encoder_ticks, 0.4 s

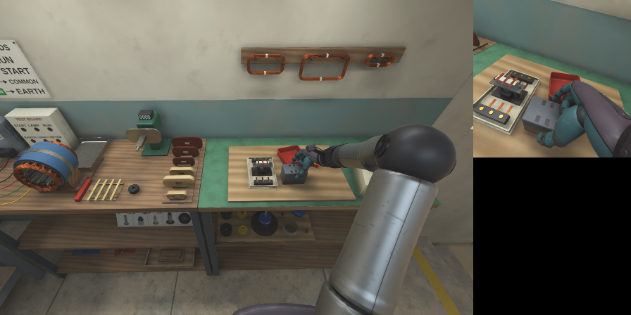R joints 26 46 10 87 -122 -33 119, 651 -53 81, -3 44 -90, 100 7 0, 47, tips 15 4 125, 15 89 126, 6 43 74, -10 41 65, -22 40 58. Torso joints 660. Camera 25 157 730, 72 4 -69, 6 -100 0
2339,2575,2160,3032,655,1673,3399,47,15,4,125,15,89,126,6,43,74,-10,41,65,-22,40,58,660

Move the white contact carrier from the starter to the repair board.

2249,2515,2117,3040,624,1686,3496,35,15,15,125,15,79,126,6,43,73,-10,41,67,-21,39,60,660
